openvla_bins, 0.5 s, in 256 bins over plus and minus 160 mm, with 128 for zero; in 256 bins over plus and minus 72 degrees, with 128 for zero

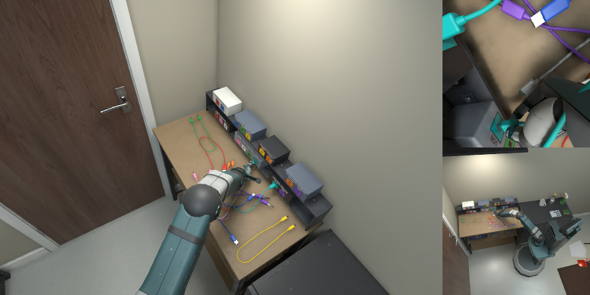R 141 78 1148, 48 -61 63, -16 64 75, 0, tips 11 39 123, 16 57 126, 6 45 63. Base. Camera 977, 3 -65 -76

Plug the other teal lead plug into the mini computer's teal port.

131 127 128 128 128 128 0 129 137 120 131 118 119 128 128 128 128 128 128
